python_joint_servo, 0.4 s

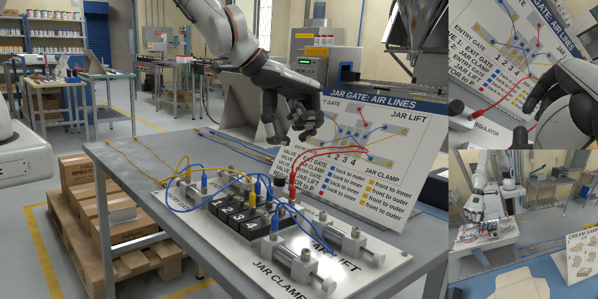R joints 35 25 109 72 2 -96, 615 -382 173, 3 -27 -96, 95 -28 11, 11, tips 24 44 155, 25 90 156, 9 62 105, -14 57 94, -30 55 85. Torso joints 582. Base. Camera -2 -849 390, 63 72 -29, 76 -65 2
arm.servo_j([0.617, 0.442, 1.902, 1.265, 0.034, -1.671])
arm.gripper.move(0.011)
arm.move_thumb(0.024, 0.044, 0.155)
arm.move_index(0.025, 0.090, 0.156)
arm.move_middle(0.009, 0.062, 0.105)
arm.move_ring(-0.014, 0.057, 0.094)
arm.move_little(-0.030, 0.055, 0.085)
torso.move(0.582)
base.move(0.000, 0.000, 0.000)

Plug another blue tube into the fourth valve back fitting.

arm.servo_j([0.837, 0.516, 1.777, 0.993, 0.516, -1.617])
arm.move_middle(0.008, 0.062, 0.105)
arm.move_little(-0.030, 0.055, 0.084)
